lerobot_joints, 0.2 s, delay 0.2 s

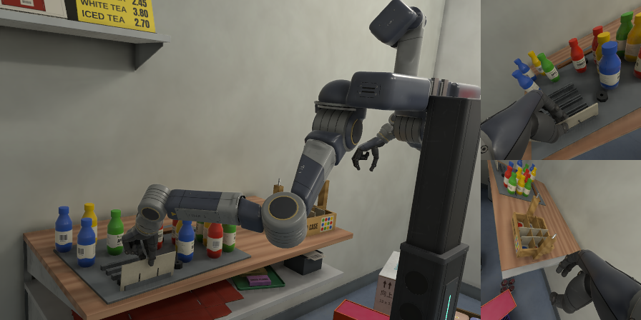R joints 92 63 -60 84 89 -93 -54, 390 -480 250, 0 0 -100, 78 63 0, 38, tips 15 21 124, 24 73 125, 7 73 125, -9 40 66, -21 39 60. L joints 99 54 -79 67 85 -61 -39, 396 543 78, 0 -20 -98, -100 -2 0, 0, tips 15 -39 124, 24 -52 126, 6 -53 125, -10 -40 65, -21 -39 59. Torso joints 700. Base. Camera -504 1070 564, 72 -67 -19, -67 -74 8
{"right_j1.pos": 92.2, "right_j2.pos": 63.4, "right_j3.pos": -59.5, "right_j4.pos": 83.6, "right_j5.pos": 89.5, "right_j6.pos": -93.2, "right_j7.pos": -54.1, "right_grip.pos": 39, "right_thumb_x.pos": 15.0, "right_thumb_y.pos": 20.6, "right_thumb_z.pos": 124.3, "right_index_x.pos": 23.6, "right_index_y.pos": 73.4, "right_index_z.pos": 125.2, "right_middle_x.pos": 6.7, "right_middle_y.pos": 73.4, "right_middle_z.pos": 124.9, "right_ring_x.pos": -9.5, "right_ring_y.pos": 40.1, "right_ring_z.pos": 66.1, "right_little_x.pos": -21.3, "right_little_y.pos": 39.3, "right_little_z.pos": 59.6, "left_j1.pos": 99.3, "left_j2.pos": 53.8, "left_j3.pos": -78.6, "left_j4.pos": 67.5, "left_j5.pos": 84.6, "left_j6.pos": -61.4, "left_j7.pos": -38.6, "left_grip.pos": 0, "left_thumb_x.pos": 15.1, "left_thumb_y.pos": -39.0, "left_thumb_z.pos": 124.2, "left_index_x.pos": 24.1, "left_index_y.pos": -52.1, "left_index_z.pos": 126.1, "left_middle_x.pos": 6.4, "left_middle_y.pos": -53.3, "left_middle_z.pos": 124.6, "left_ring_x.pos": -9.8, "left_ring_y.pos": -39.9, "left_ring_z.pos": 64.7, "left_little_x.pos": -21.4, "left_little_y.pos": -39.3, "left_little_z.pos": 58.6, "t1.pos": 699.9, "forward.pos": 0.0, "left.pos": 0.0, "turn_left.pos": 0.0}

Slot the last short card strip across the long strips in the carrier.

{"right_j1.pos": 92.4, "right_j2.pos": 63.4, "right_j3.pos": -59.5, "right_j4.pos": 83.6, "right_j5.pos": 89.6, "right_j6.pos": -93.3, "right_j7.pos": -54.2, "right_grip.pos": 39, "right_thumb_x.pos": 15.2, "right_thumb_y.pos": 20.4, "right_thumb_z.pos": 124.4, "right_index_x.pos": 23.7, "right_index_y.pos": 72.8, "right_index_z.pos": 125.3, "right_middle_x.pos": 6.7, "right_middle_y.pos": 72.6, "right_middle_z.pos": 125.1, "right_ring_x.pos": -9.5, "right_ring_y.pos": 40.1, "right_ring_z.pos": 65.4, "right_little_x.pos": -20.9, "right_little_y.pos": 39.3, "right_little_z.pos": 58.9, "left_j1.pos": 100.3, "left_j2.pos": 55.3, "left_j3.pos": -78.0, "left_j4.pos": 70.6, "left_j5.pos": 84.3, "left_j6.pos": -63.5, "left_j7.pos": -35.8, "left_grip.pos": 0, "left_thumb_x.pos": 17.1, "left_thumb_y.pos": -56.8, "left_thumb_z.pos": 116.7, "left_index_x.pos": 21.2, "left_index_y.pos": -42.8, "left_index_z.pos": 121.4, "left_middle_x.pos": 6.0, "left_middle_y.pos": -45.7, "left_middle_z.pos": 121.4, "left_ring_x.pos": -9.7, "left_ring_y.pos": -39.9, "left_ring_z.pos": 60.5, "left_little_x.pos": -20.4, "left_little_y.pos": -40.3, "left_little_z.pos": 55.6, "t1.pos": 700.0, "forward.pos": 0.0, "left.pos": 0.0, "turn_left.pos": 0.0}
